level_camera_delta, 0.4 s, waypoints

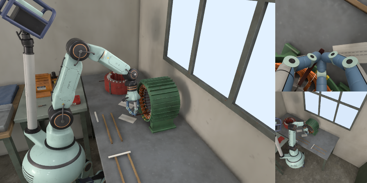R -2 724 986, 12 94 -31, -32 33 89, 0, tips 0 -8 146, 6 5 145, -6 5 145. Base. Camera 810, 1 50 87, 100 -2 0

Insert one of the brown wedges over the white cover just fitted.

R520501506500499497499t500508497i493494495m507495496 B500500500
